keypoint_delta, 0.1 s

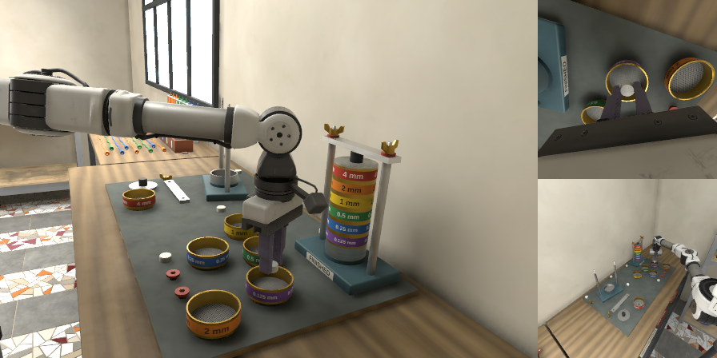R 21 327 567, 0 100 0, -56 0 -83, 22. Base. Camera 1264, 2 30 95, 100 -5 0

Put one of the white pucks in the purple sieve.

R500504500488499483512499519 B500500500
